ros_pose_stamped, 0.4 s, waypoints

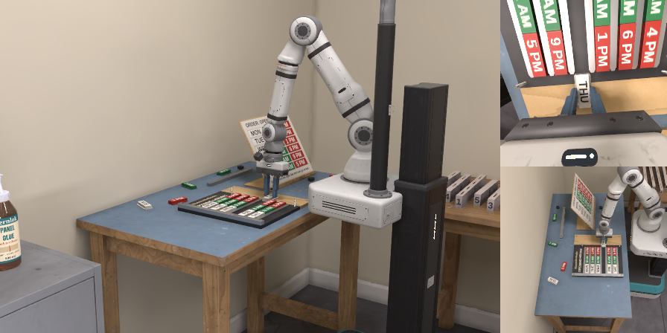R 360 141 34, -1 8 -100, 99 12 0, 23. Base. Camera -1015 1860 669, 63 -74 -24, -76 -65 0
pose: {position: {x: 0.3603, y: 0.1407, z: 0.0335}, orientation: {x: -0.662, y: -0.748, z: -0.028, w: 0.031}}
gripper: {position: 0.0229}
base: {forward: 0.0000, left: 0.0000, turn_left: 0.000}

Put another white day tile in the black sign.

pose: {position: {x: 0.3561, y: 0.1728, z: 0.0319}, orientation: {x: -0.660, y: -0.750, z: -0.029, w: 0.031}}
gripper: {position: 0.0000}
base: {forward: -0.0002, left: 0.0000, turn_left: 0.000}
